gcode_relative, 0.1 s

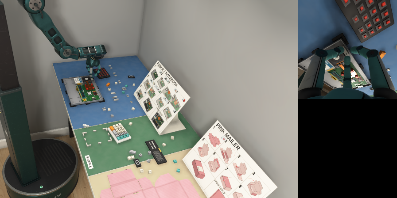R 472 69 43, 0 0 -100, 26 -97 0, 21, tips 0 -18 152, 16 9 151, -17 10 152. Base. Camera -370 -1361 1139, 57 56 -61, 76 -63 14

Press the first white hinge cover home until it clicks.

G91 G1 X-1.4 Y-0.1 Z-0.9 A0.0 B0.0 C0.0 S16.9
M100 (thumb) 0.0 3.0 -1.9
M100 (index) -4.7 -2.6 -1.8
M100 (middle) 4.5 -2.5 -1.9
